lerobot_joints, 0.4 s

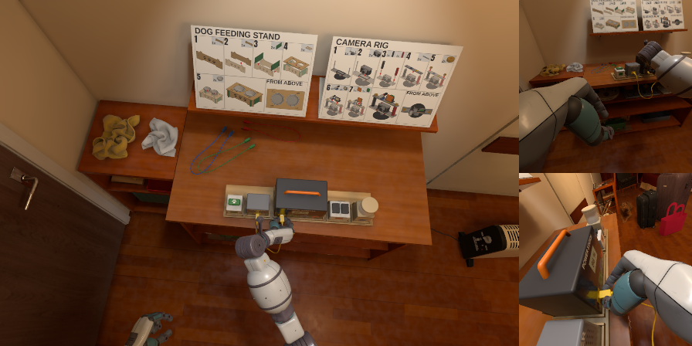R joints 82 -1 -3 72 -48 -105 134, 947 -348 811, 63 -35 -70, -64 -75 -20, 0, tips 13 47 151, 24 76 155, 9 56 79. L joints 120 66 -89 107 104 -36 17, 757 202 890, -9 -51 -86, -91 39 -14, 11, tips 22 -36 153, 23 -80 155, 9 -54 93. Torso joints 291. Base. Camera 675 -107 2181, 34 -17 -93, -42 -91 1
{"right_j1.pos": 82.1, "right_j2.pos": -1.4, "right_j3.pos": -3.0, "right_j4.pos": 71.9, "right_j5.pos": -48.1, "right_j6.pos": -105.1, "right_j7.pos": 134.4, "right_grip.pos": 0, "right_thumb_x.pos": 13.4, "right_thumb_y.pos": 46.8, "right_thumb_z.pos": 150.9, "right_index_x.pos": 23.6, "right_index_y.pos": 76.1, "right_index_z.pos": 155.0, "right_middle_x.pos": 9.0, "right_middle_y.pos": 56.0, "right_middle_z.pos": 78.6, "left_j1.pos": 120.5, "left_j2.pos": 66.2, "left_j3.pos": -89.1, "left_j4.pos": 106.7, "left_j5.pos": 104.3, "left_j6.pos": -35.7, "left_j7.pos": 16.5, "left_grip.pos": 9, "left_thumb_x.pos": 21.5, "left_thumb_y.pos": -35.8, "left_thumb_z.pos": 153.0, "left_index_x.pos": 23.1, "left_index_y.pos": -80.3, "left_index_z.pos": 155.1, "left_middle_x.pos": 8.8, "left_middle_y.pos": -54.3, "left_middle_z.pos": 93.0, "t1.pos": 291.0, "forward.pos": 0.0, "left.pos": 0.0, "turn_left.pos": 0.0}

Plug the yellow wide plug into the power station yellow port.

{"right_j1.pos": 80.8, "right_j2.pos": -0.7, "right_j3.pos": -4.8, "right_j4.pos": 73.5, "right_j5.pos": -48.7, "right_j6.pos": -104.4, "right_j7.pos": 131.5, "right_grip.pos": 0, "right_thumb_x.pos": 25.2, "right_thumb_y.pos": 78.5, "right_thumb_z.pos": 137.5, "right_index_x.pos": 30.8, "right_index_y.pos": 39.3, "right_index_z.pos": 138.4, "right_middle_x.pos": 9.0, "right_middle_y.pos": 56.0, "right_middle_z.pos": 78.6, "left_j1.pos": 120.4, "left_j2.pos": 66.2, "left_j3.pos": -89.1, "left_j4.pos": 106.6, "left_j5.pos": 104.5, "left_j6.pos": -35.7, "left_j7.pos": 16.4, "left_grip.pos": 9, "left_thumb_x.pos": 21.5, "left_thumb_y.pos": -35.9, "left_thumb_z.pos": 153.0, "left_index_x.pos": 22.7, "left_index_y.pos": -80.4, "left_index_z.pos": 155.2, "left_middle_x.pos": 8.7, "left_middle_y.pos": -54.8, "left_middle_z.pos": 92.4, "t1.pos": 290.9, "forward.pos": 0.2, "left.pos": -0.1, "turn_left.pos": 0.0}
